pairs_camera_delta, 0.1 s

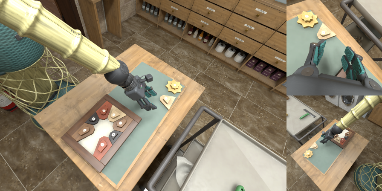R 34 24 665, 55 46 69, -5 85 -52, 59. Camera 676, 7 -52 -85

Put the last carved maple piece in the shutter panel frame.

position x=+21 y=-9 z=+7 rotation rx=+0.2 ry=-1.8 rz=-3.9
